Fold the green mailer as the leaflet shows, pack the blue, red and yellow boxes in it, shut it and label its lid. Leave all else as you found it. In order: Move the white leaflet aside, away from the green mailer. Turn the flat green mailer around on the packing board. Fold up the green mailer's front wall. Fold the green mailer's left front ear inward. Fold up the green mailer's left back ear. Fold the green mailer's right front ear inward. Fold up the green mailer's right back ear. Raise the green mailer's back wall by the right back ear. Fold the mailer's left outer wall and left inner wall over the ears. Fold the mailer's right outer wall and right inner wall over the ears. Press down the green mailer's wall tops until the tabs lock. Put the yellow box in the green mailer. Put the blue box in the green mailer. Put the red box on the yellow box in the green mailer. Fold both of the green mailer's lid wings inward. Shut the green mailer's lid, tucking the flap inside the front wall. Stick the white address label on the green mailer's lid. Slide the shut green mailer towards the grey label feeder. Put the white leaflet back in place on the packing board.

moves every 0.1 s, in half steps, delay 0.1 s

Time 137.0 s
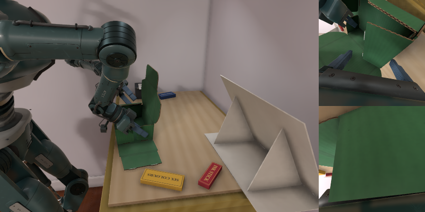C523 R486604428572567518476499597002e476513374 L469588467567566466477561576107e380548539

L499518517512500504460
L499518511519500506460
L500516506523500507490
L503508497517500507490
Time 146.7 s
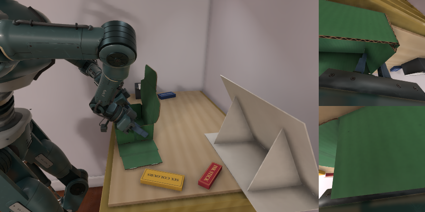C523 R486605428571568518476499597002e476513374 L467602474547582533470480593030e405557522

L499508503
hold
L499506503501500502479
L499506503
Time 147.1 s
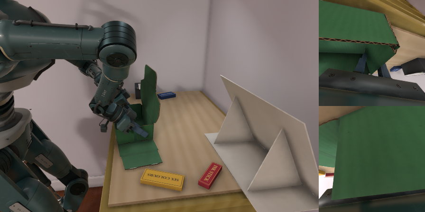C523 R486605428571568518476499597002e476513374 L467602474547582533470480593030e405557522

hold
hold
L503508495503498503500
L508508497494498500500
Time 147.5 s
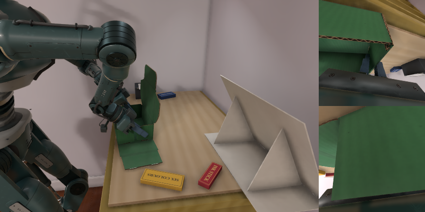C523 R486605428571568518476499597002e476513374 L466602475548582531471482594014e404556524

L510508499484500497500
L509508501482500496500
L508508504484498495496
L506508504491496497500
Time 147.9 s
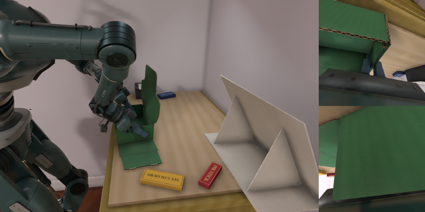C523 R486605428571568517478499597002e476514374 L467602475551584517472497596009e399555527

hold
hold
hold
hold
R497518499506498492509 L504508507
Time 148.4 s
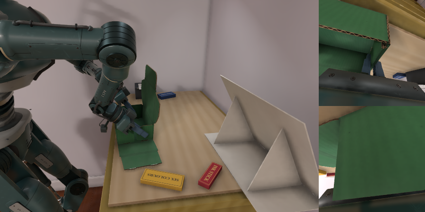C523 R486605428571568517478499597002e476514374 L467602475552584515472500596008e397555528

L503512509
L503528509
R497516499504498492509 L503544509
R500508500 L503556509502498499500
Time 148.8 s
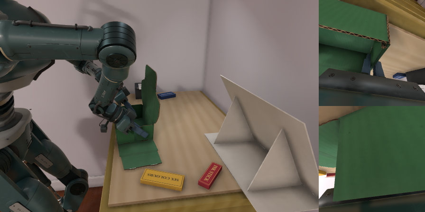C523 R486605428571568518478498597003e476514374 L467602475552584515472500596008e397555529

R500502500 L503566509502498499500
R501500502 L501574510502496499500
R505506503501500502509 L505504503499500503500
hold
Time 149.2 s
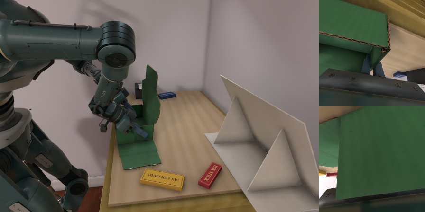C523 R486604428572567518477498597003e476513374 L468602474555582516472500596009e396556528

hold
R500506500500500500500 L500502500
hold
R500506500500500500490 L500502500499500503504
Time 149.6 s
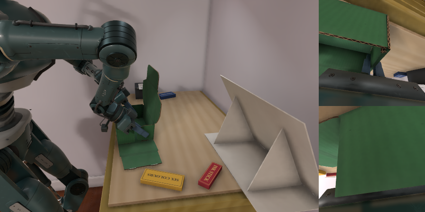C523 R486604428571568517477499597003e476513373 L468602475555582515473500596008e396556529

hold
hold
hold
hold
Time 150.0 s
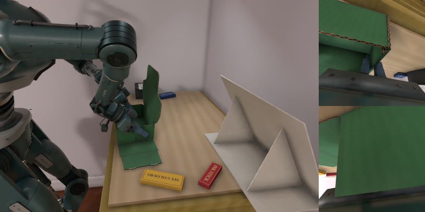C523 R486604428571568517477499597002e476513373 L468602475555583515473501596012e396556529

hold
L503512501501498504500
L503522501500500506500
L503526501499500503500
L501522504499500498500
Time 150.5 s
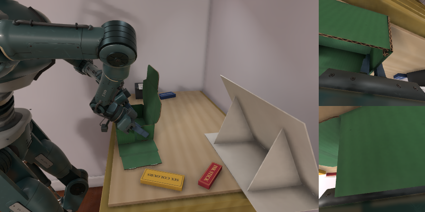C523 R486604428571568517477499597002e476513374 L468605475552584515473500596012e396556528

L501514502
L501506502502500499500
hold
hold
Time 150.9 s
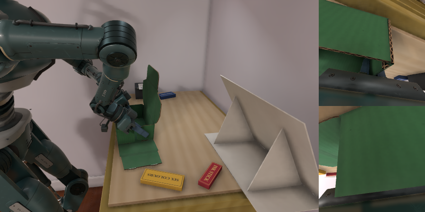C523 R486604428571568517477499597002e476513374 L469607475553583515473500596013e396557528

L501506502500500500496
hold
hold
L501506502500500500497
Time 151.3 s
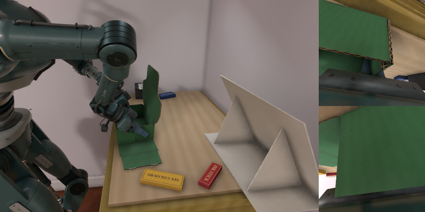C523 R486604428571568517477499597002e476513374 L469607475553583515473500596009e396557528

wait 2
L501508502
L501514502501500497500
L501518502
L501524502
L501526502
L501528502501500496500
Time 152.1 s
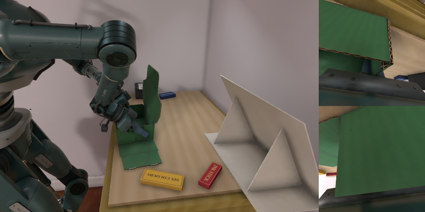C523 R486604428571568517477499597002e476513374 L469607475553583515473500596008e396557527

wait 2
L501530502501498496506
L501534502
L501532502
L501530504
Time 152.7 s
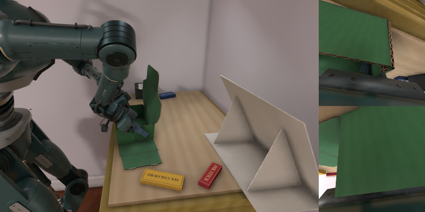C523 R486604428571568517477499597002e476513374 L469608475553584514473501596014e395558527

L501530504
hold
hold
R500506500502500499540 L501524504504500494494
R498500501502500499540 L501518504
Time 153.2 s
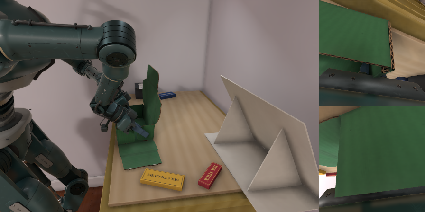C523 R486604428571568517477499597002e476513374 L468608475553584514473501596014e395558527

R487466494501500502540 L501514502
R478430486499500504540 L503508501
R481436481496500514538 L503502501
R485466480494498525500 L505498503
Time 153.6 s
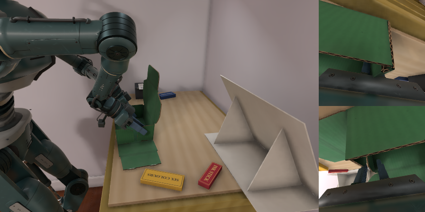C523 R484597426570569517477499597033e476507371 L468608475552584514473501596009e395558527

R485480482492496534500e499464439 L519498513503506495500e501486510
R485484482491494537500e499486427 L535498524503514495500
R488488483492494532500e497498435 L542500530501518496500
R489490485492498528500e496494457 L544502530501520497500
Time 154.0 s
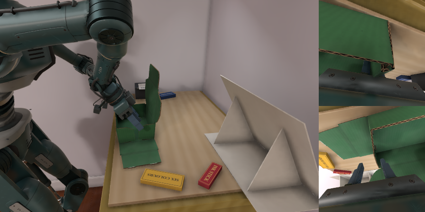C523 R480591422552584514475499597054e476499358 L472608477555583512478500598009e396555529

R489498491494506527500e497492480 L542502530501518497500
R487506494496514527500e499496496 L542502530499518498500
R485508494497518528500 L541502528499518498500
R484508495497518528500 L539504527501518497500
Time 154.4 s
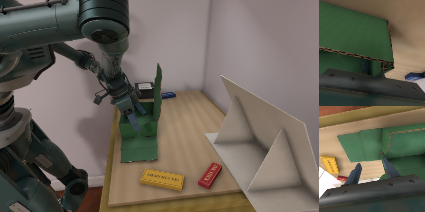C523 R478590419533594509479499598062e475498352 L482608484556583504492501600009e397550532

R484508495497518528500 L523514518
R486508496497518528500 L506524506
R486510496496518527500 L500526500
R487520498496516525500
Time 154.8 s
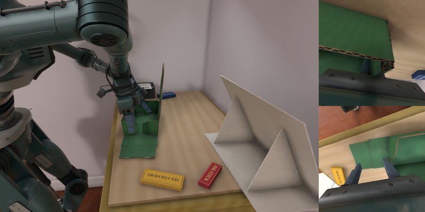C523 R474591418513599503493498600062e475499351 L487608487556583499500500600009e398547533

R493546504497510516500
R500568513498504507500
R504550530
R507518546
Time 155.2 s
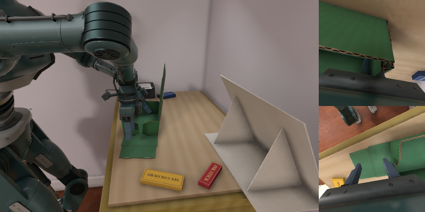C523 R472600419500600500501500600062e476507354 L487608487554584499500500600009e399547533

R508500554
R504500556
R481502563e498504558
R459500566e494500565
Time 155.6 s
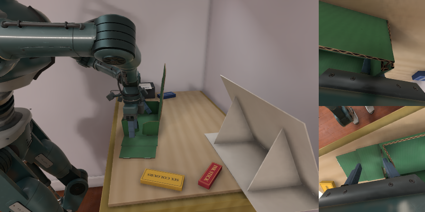C523 R473603430500600500501500600062e477510364 L487609487554584500501500600009e399547533

R466498543e495502542
R485496513
R500478500
R508458497
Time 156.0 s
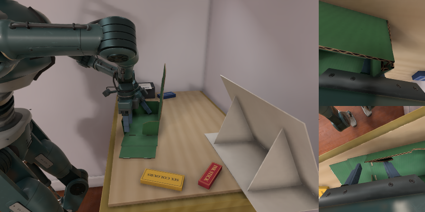C523 R467602439501600500501500600062e476510373 L487609487554584499501500600009e399548533

R509448495
R509450495
R506470498
R503492501
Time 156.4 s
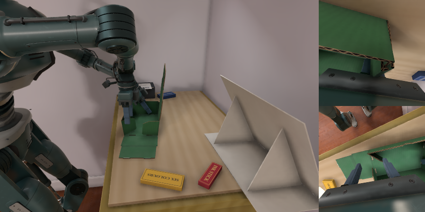C523 R468591437501600500501500600062e476504369 L487608487554584499501500600009e399548533

hold
hold
hold
hold
